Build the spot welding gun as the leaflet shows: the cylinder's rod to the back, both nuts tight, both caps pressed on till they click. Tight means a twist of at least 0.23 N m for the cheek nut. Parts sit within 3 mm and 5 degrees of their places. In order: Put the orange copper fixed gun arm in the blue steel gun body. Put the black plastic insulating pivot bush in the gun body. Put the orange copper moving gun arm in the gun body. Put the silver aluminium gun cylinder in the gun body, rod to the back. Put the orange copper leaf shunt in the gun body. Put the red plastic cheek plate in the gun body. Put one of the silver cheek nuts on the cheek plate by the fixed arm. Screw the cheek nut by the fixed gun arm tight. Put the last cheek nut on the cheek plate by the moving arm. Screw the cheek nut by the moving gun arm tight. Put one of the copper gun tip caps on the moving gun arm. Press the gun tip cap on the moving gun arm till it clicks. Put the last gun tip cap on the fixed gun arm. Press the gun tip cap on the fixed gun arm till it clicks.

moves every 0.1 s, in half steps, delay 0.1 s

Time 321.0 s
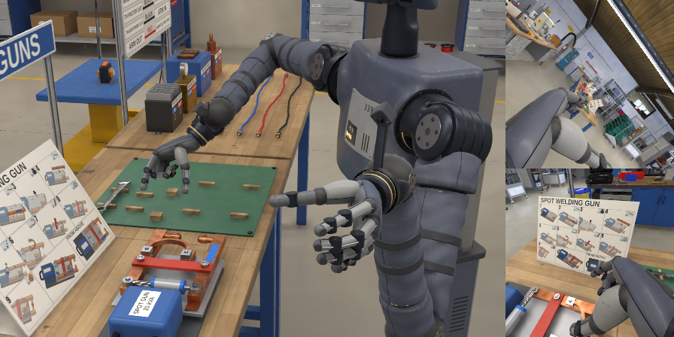C524 R446666607489579439401500517058t515497625i515596626m507543574r490540566l478539560e513609701 L514588424409496459459511591096t515512623i521394624m504394625r487393622l472396602e566671479

hold
hold
hold
hold
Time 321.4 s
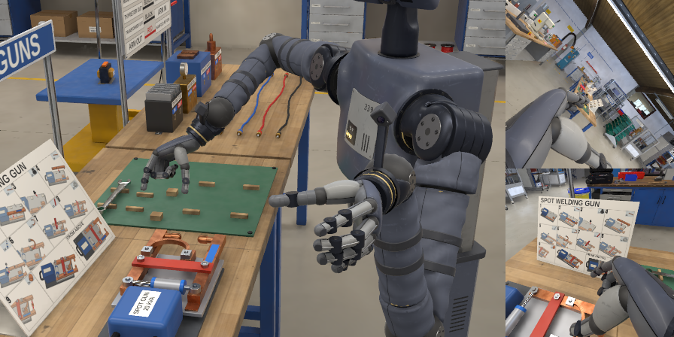C524 R446666607489579439401500517058t515497625i515596626m507543574r490540566l478539560e513609701 L514588424409496459459511591096t515512623i521394624m504394625r487393622l472396602e566671479

hold
hold
hold
hold
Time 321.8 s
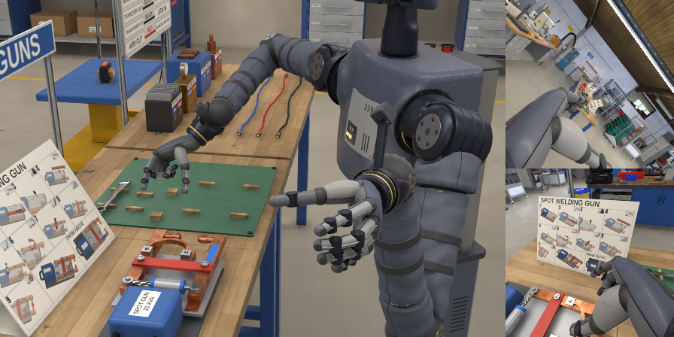C524 R446666607489579439401500517058t515497625i515596626m507543574r490540566l478539560e513609701 L514588424409496459459511591096t515512623i521394624m504394625r487393622l472396602e566671479

done
